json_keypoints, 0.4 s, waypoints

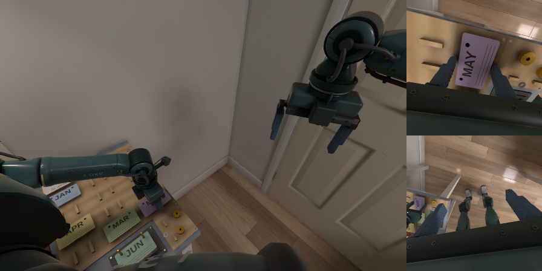R 463 -74 336, 0 0 -100, 0 -100 0, 110. L 352 299 21, 1 0 -100, -49 -87 -1, 65. Base. Head 20 43. Camera 107 29 628, 69 25 -68, 34 -94 0
{"right": {"points": [463.4, -73.8, 455.5, 463.4, -8.9, 335.5, 463.4, -138.9, 335.5]}, "left": {"points": [351.1, 298.7, 140.7, 331.1, 262.0, 20.5, 372.5, 336.2, 21.0]}, "base": [0.0, 0.0, 0.000], "head": [0.352, 0.751]}

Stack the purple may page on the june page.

{"right": {"points": [463.6, -73.9, 455.7, 463.6, -9.0, 335.6, 463.6, -139.0, 335.7]}, "left": {"points": [351.1, 298.6, 141.7, 335.0, 268.9, 21.5, 368.6, 329.2, 21.9]}, "head": [0.349, 0.750]}
